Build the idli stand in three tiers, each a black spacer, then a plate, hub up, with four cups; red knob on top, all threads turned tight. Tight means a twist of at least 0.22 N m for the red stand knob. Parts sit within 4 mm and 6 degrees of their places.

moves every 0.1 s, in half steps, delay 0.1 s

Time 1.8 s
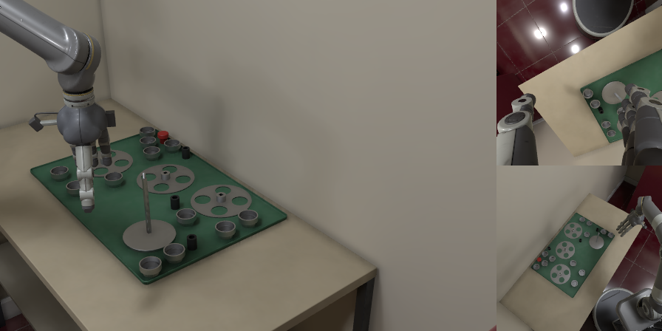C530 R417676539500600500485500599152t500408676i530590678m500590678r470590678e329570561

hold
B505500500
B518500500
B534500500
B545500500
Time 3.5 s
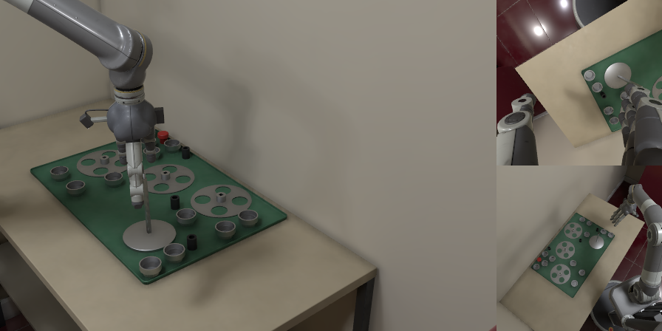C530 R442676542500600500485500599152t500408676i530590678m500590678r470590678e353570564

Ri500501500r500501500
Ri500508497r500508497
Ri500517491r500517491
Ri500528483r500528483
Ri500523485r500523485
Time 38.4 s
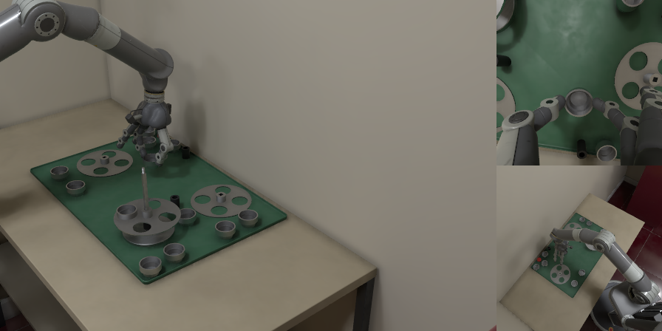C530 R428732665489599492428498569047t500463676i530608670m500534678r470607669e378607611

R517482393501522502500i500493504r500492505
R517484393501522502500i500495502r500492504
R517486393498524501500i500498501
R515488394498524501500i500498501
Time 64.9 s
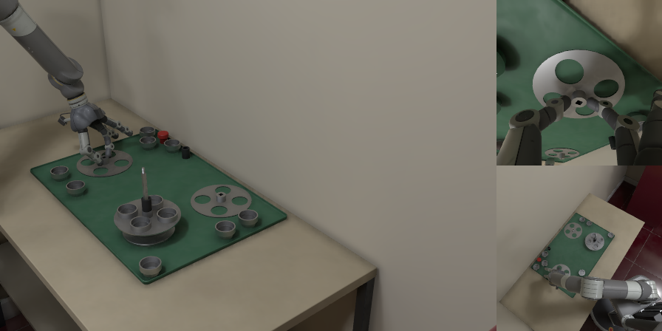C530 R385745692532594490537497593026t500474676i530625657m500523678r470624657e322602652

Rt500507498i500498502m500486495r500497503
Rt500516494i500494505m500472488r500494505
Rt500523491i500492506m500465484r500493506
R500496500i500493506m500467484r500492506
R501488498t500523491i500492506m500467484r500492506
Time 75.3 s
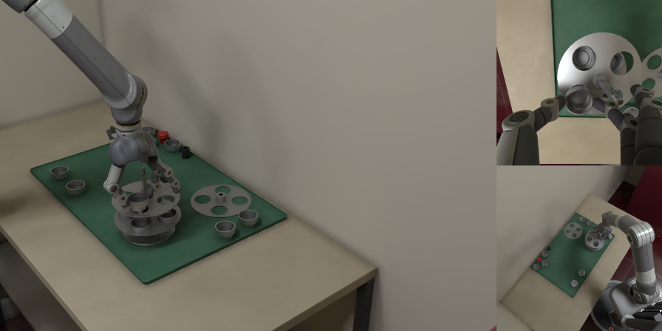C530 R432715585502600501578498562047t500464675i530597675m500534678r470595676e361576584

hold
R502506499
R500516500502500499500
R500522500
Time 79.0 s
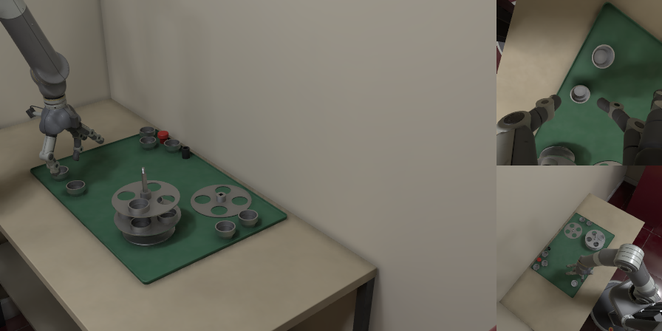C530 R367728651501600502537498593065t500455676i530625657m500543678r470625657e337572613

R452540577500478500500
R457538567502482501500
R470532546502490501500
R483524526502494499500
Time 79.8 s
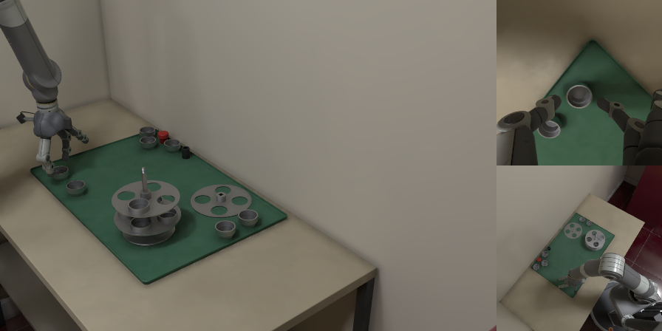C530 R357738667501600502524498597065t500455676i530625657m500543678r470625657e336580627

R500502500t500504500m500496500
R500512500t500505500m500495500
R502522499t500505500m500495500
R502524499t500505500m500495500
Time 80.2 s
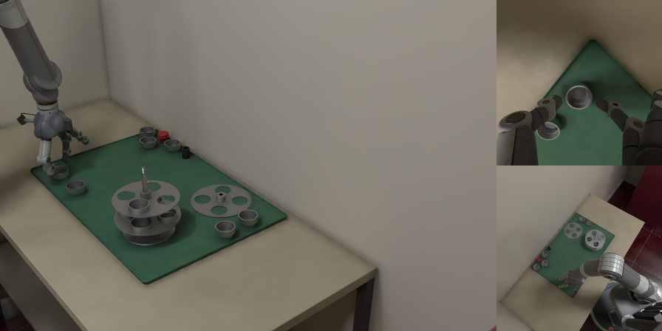C530 R357741668501600502524497597057t500458676i530625657m500539678r470625657e337582629

R500518500t500505500m500495500
R499510498t500505500m500495500
Rt500505500m500495500
Rt500503500i500499501m500494499r500499501
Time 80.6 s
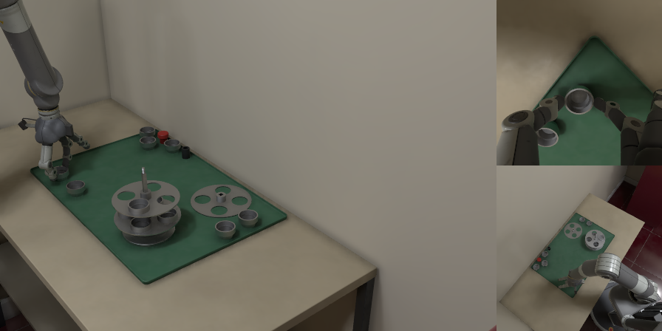C530 R357743667501600503524497597050t500463676i530625657m500536679r470625657e338584630

R501496498t500508498i500496504m500486496r500495504
R510478491t500513496i500493506m500478493r500493506
R521458479t500514496i500492507m500477493r500493506
R538446458t500515496i500492506m500477494r500492506
R555444440i500492506r500492506
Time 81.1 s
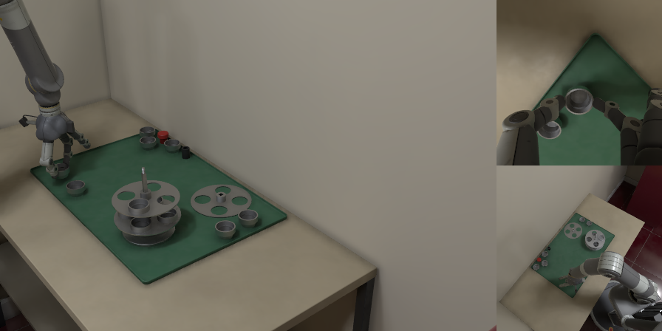C530 R361737664501600503524497597047t500463676i530618663m500534678r470618663e338578622

R566450433i500492506r500492506
R569456430i500492505r500492505
R569460428r500492505
R568462426e510480447
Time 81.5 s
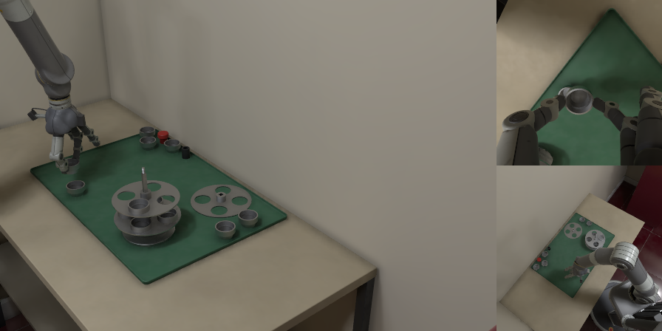C530 R375726649501600503524497597047t500463676i530607670m500534678r470608670e342571607

R570466425i500495503r500493504e507484452
R570468427i500494503
R570470427
R570470425
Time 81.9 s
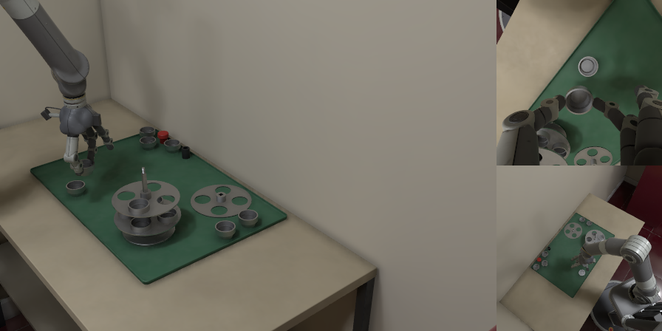C530 R390719633500600503524497597047t500463676i530601674m500534678r470601674e345568596

R570472425i500496502r500498501
R572476425
R574480424
R572484425
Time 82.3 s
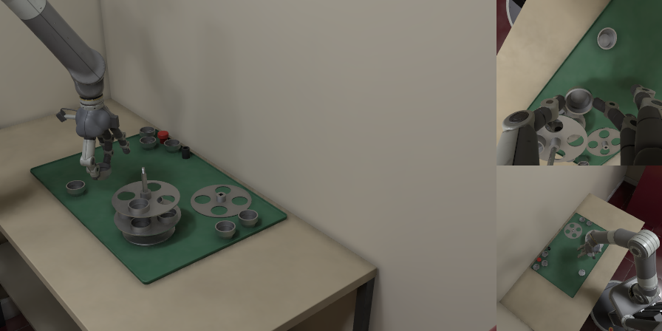C530 R406713616500600503524497597047t500463676i530597676m500534678r470599675e348568587

R565494431
R555506440
R538518460
R521522479
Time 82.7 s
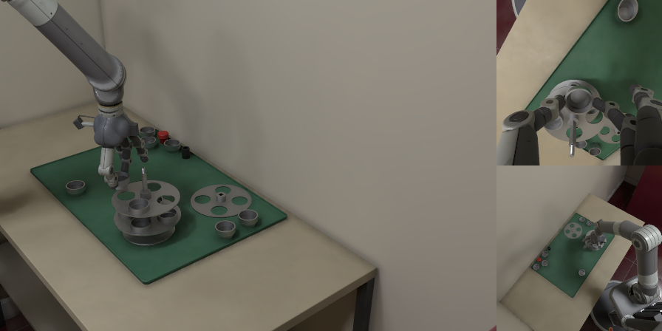C530 R419713602500600503524497597047t500463676i530597676m500534678r470599675e355572582

R507514494
hold
hold
hold
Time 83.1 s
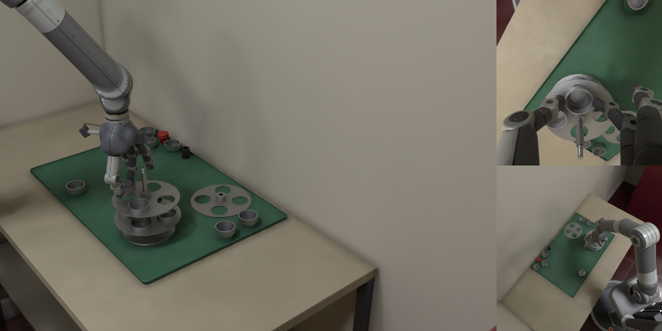C530 R421715601500600503524497597047t500463676i530596676m500534678r470599675e357573582

R500502500
R501506502
R501512502
R500518500
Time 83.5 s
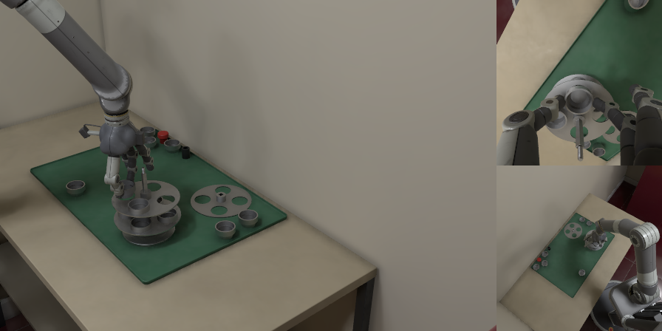C530 R421716601501600503524497597047t500463676i530596676m500534678r470599675e357573582

R500518500
R500514500
hold
R500502500
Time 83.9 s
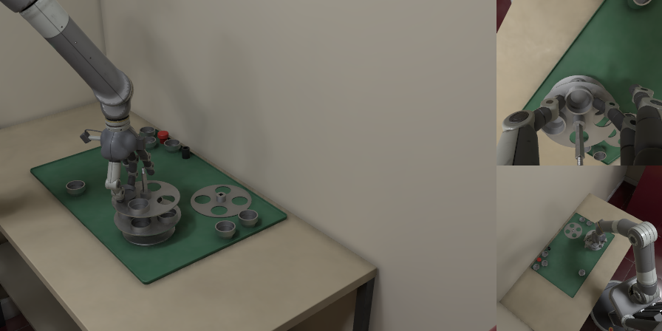C530 R421720601501600503524497597047t500463676i530596676m500534678r470599675e359575583

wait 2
R500502500t500508498m500488497
Rt500501500m500499500
Rt500498500m500501500
R500496500t500497500m500502500
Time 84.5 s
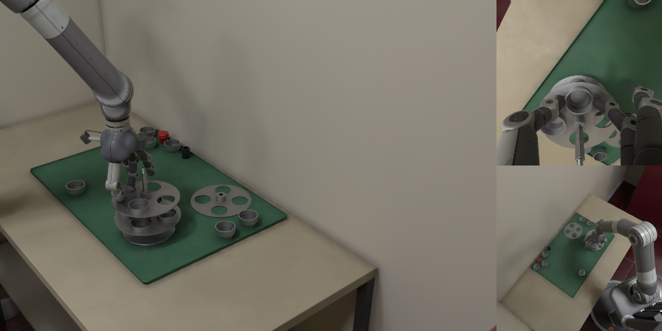C530 R421720601501600503524497597050t500463676i530596676m500536678r470599675e360575583

R499476504500496500500t500496500m500503500
R500452513500490500500t500492500i500508496m500507500r500507496
R497436534500484500500t500494500i500517490r500515491
R496438559500480500500i500516490r500520487
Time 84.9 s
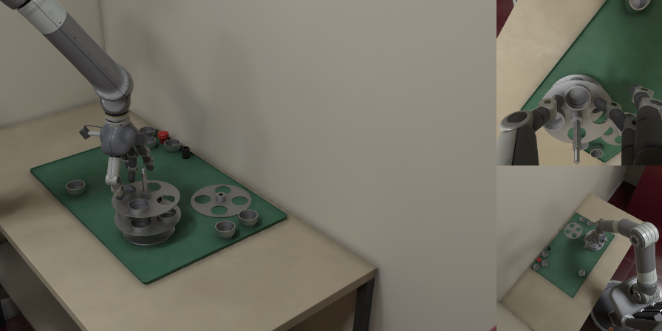C530 R421713603501600503519497598060t500457676i530600674m500540678r470602673e354571582

R497456584498478501500i500515490
R499478596498476501500i500513490r500511491
R497496603500476500500i500510492r500507494
R496508601500476500500
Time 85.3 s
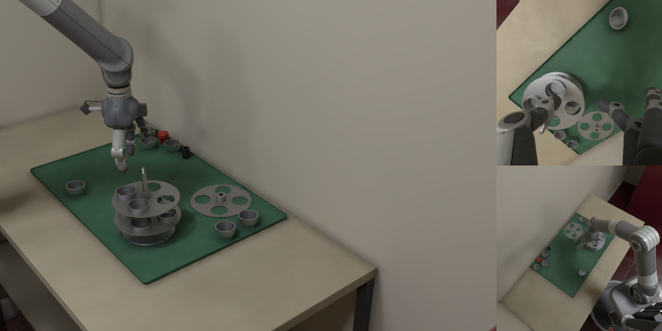C530 R421705622500600502501498600065t500455676i530620661m500543678r470621661e353572589

R496516601500476500500i500503497
R498522601502476499500r500501499
R498526601502476499500e523534552
R496530599502476499500i500501499
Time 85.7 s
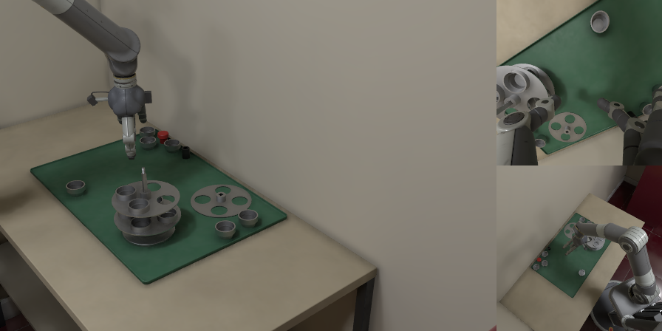C530 R420709644500600502483498598065t500455676i530624657m500543678r470624658e359578599

R495532597500476500500
R497532597500476500500
R497534597502476499500
R497534597502476499500
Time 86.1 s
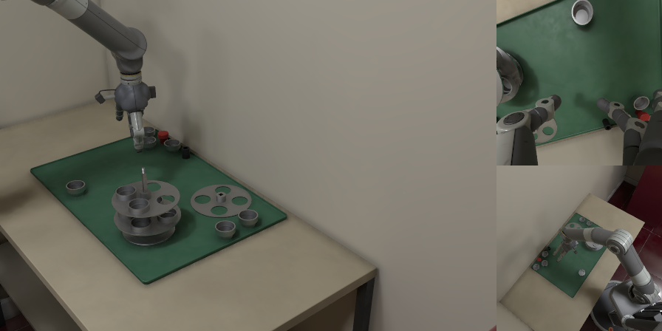C530 R419716666499600501465498594065t500455676i530624657m500543678r470624657e364589611

R497534597502476499500
R497536597502476499500
R496538595501476498500
R497536597501476498500
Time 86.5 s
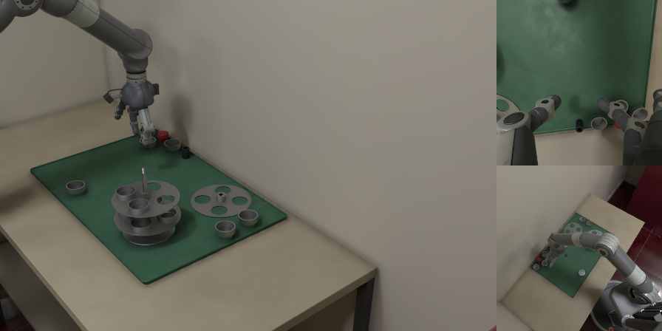C530 R418724687498600501448498586065t500455676i530624657m500543678r470624657e367603624

R496536595502476499500
R496540593502476499500
R497540584502480499500
R498534571502482499500
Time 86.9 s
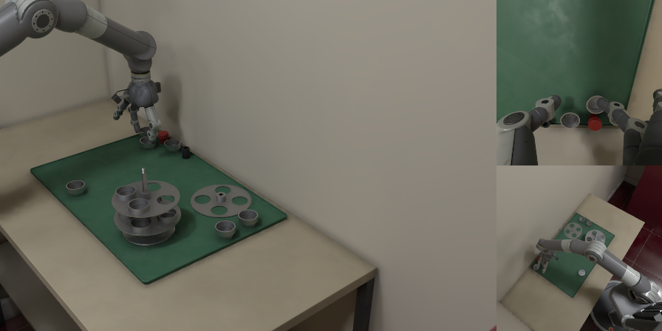C530 R417732708498600501434498575065t500455676i530624657m500543678r470624657e368622636

R500528550501488498500
R500522529501494498500
R500510513
R501502504
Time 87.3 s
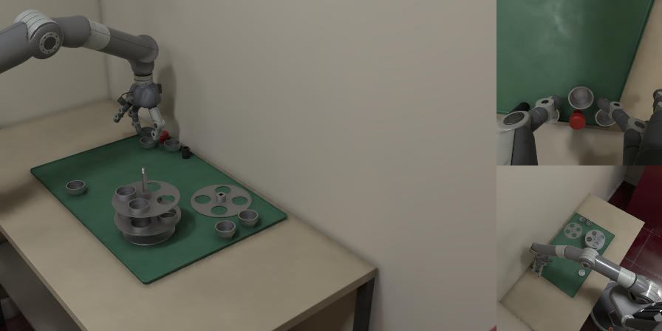C530 R417738718498600501428498569065t500455676i530624657m500543678r470624657e366632641

hold
hold
R500512500t500504500m500496500
R502524499t500505500m500495500
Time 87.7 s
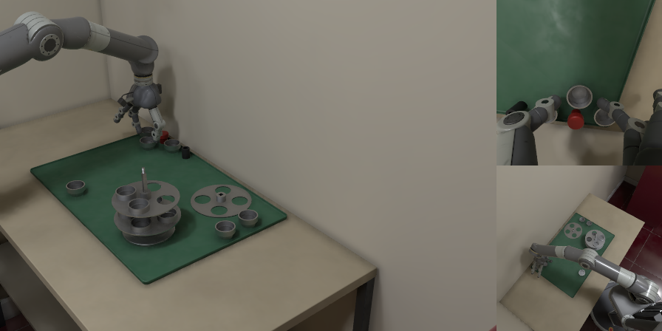C530 R417739718499600501428498569064t500455676i530624657m500543678r470624657e366633641

R500526500m500495500
R500518500t500505500m500495500
Rt500505500m500495500
Rt500505500m500495500
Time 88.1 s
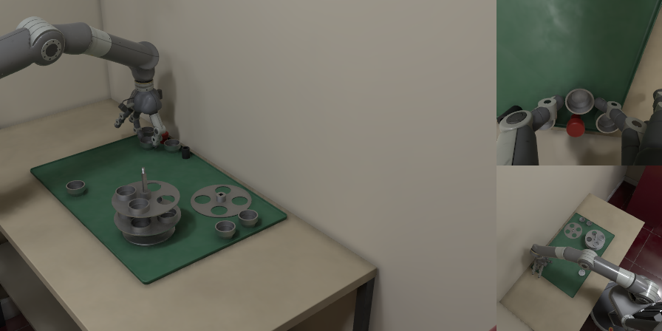C530 R417743718498600501428498569052t500461676i530624657m500536678r470624657e367636642

Rt500505500m500495500
R501496498t500503500i500500501m500495499
R504478484t500508498i500495504m500486496r500495504
R506460465t500513497i500493506m500478494r500493506
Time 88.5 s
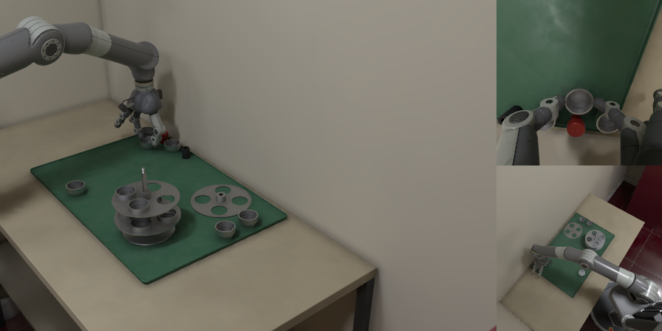C530 R417741717498600501428498569049t500463676i530623658m500535678r470623658e367633641

R511448438t500514496i500492506m500478493r500492506
R513450415t500516496i500492506m500477494r500492506
R518456403i500492506r500492506
R518462399i500492505r500492505
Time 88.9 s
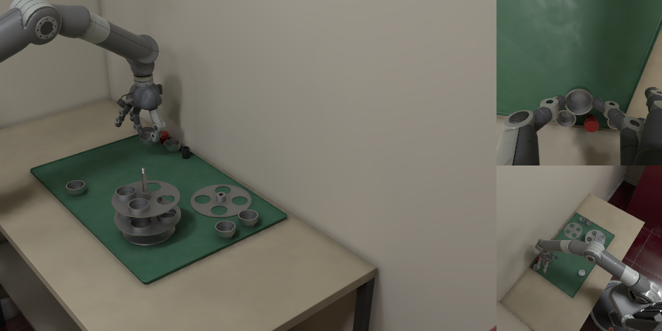C530 R421731700499600502428498569047t500463676i530614665m500534678r470613666e370614629

R518468399i500492505r500492505
R518472397t500515496i500492505r500492505
R518474397i500492505r500492505
R520474396i500492505r500492505
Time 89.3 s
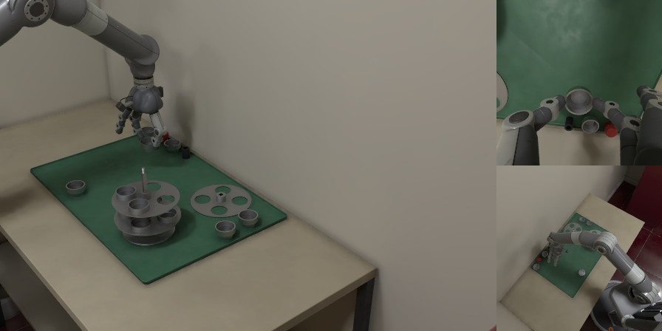C530 R425725678499600502428498569047t500463676i530604672m500534678r470604672e372600614

R520476396i500491504r500493503
R518476397
R518478397e494464445
R520478396i500499501r500498501e493468448
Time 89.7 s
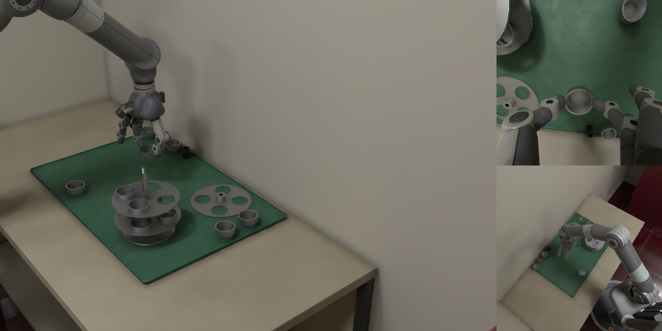C530 R429719655499600502428498569047t500464676i530595676m500534678r470597675e371591601

R520480396e494472445
R520482396e494474445
R519482394
R518484397
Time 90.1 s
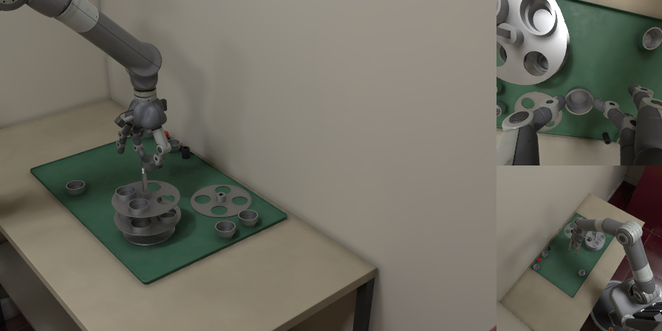C530 R433715632499600502428498569047t500464676i530595676m500534678r470595676e369584588

R516490406
R515494416
R511504438
R508510462
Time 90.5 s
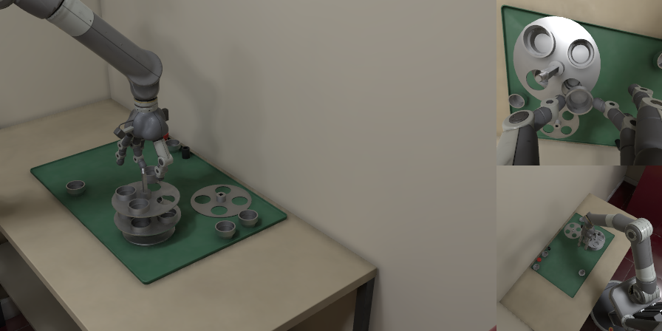C530 R436714613499600502428498569047t500464676i530595676m500534678r470595676e369582579

R504508484
hold
hold
hold
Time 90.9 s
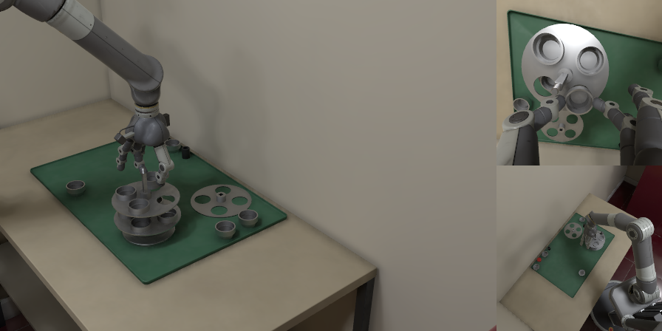C530 R437715611498600502428498569047t500464676i530595676m500534678r470595676e369583578

hold
R498500501
R498504501
R498512501
R500518500
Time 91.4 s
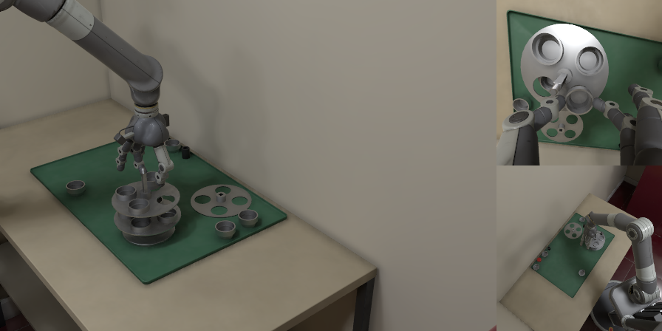C530 R436716612499600501428498569047t500464676i530595676m500534678r470595676e370583578

R500518500
R500514500
R500508500
hold
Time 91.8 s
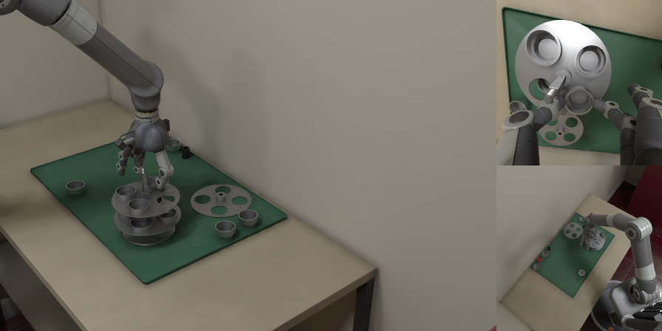C530 R437720612498600501428498569047t500464676i530595676m500534678r470595676e371585579

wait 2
Rt500508498m500488497
R500502500t500499500m500499500
Rt500498500m500501500
R498496501t500497500m500502500
R497474505502498499500t500497500m500503500
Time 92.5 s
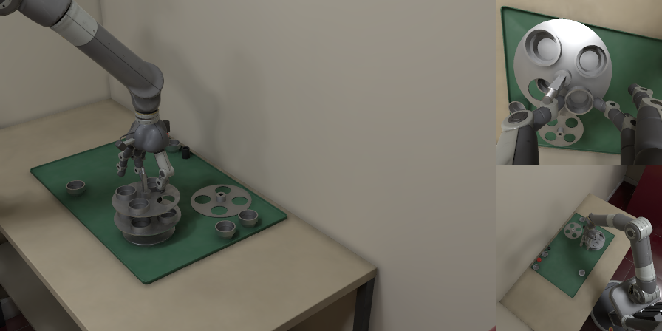C530 R437720612498600501428498569051t500461676i530595676m500536678r470595676e371584579

R496450516501494498500t500495500i500508496m500506500r500508496
R490444543503490497500i500517491m500505500r500517491
R483454570505488496500i500520488r500517490
R478480590505486496500i500516489r500516489
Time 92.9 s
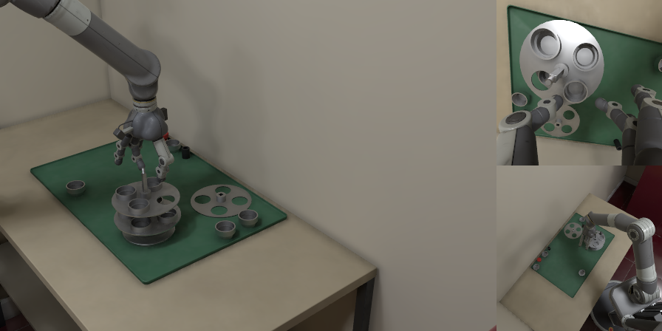C530 R435710618500600504424498565060t500457676i530606671m500541678r470606671e366579580

R477504600505486496500i500513490r500514489
R478520604507486496500i500510492r500511492
R478528604507486494500r500507495
R482532601507486494500r500503498
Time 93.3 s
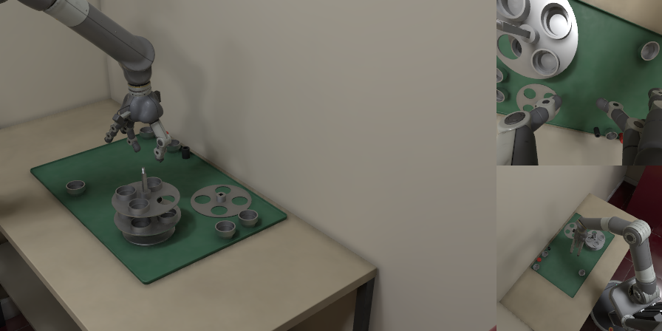C530 R430711640503600508418498557061t500457676i530622659m500541678r470623658e367582588

R488532603509484495500
R497534603509484495500i500501499
R501534602507486496500r500501499e520542553
R505532603507486496500e520548555
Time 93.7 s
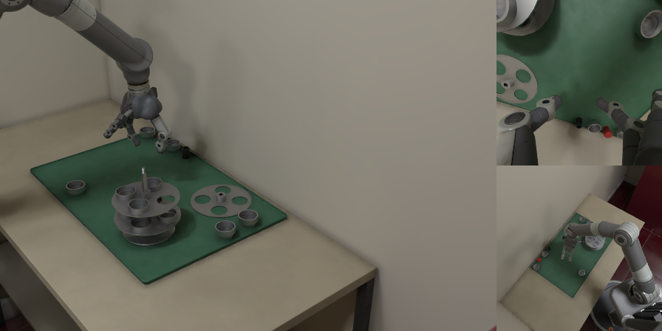C530 R428719663505599513412498547061t500457676i530624657m500541678r470624658e372591599

R511532603509486495500e523554550
R518532599510486497500e524560547
R523532600510486497500e524568547
R525534599509486495500
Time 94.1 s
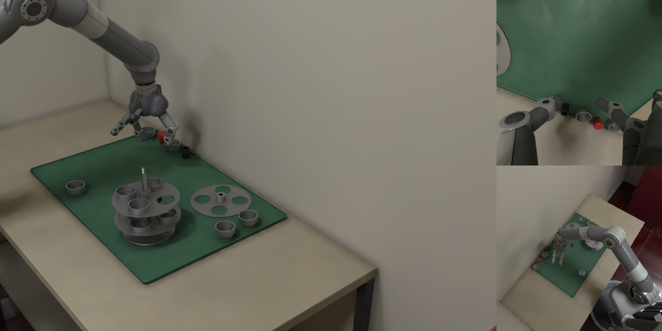C530 R431726686505598519407497537061t500457676i530625657m500541678r470623658e377604610

R526536597509486495500
R526534588507486496500
R522534577508488498500
R518532553506492498500
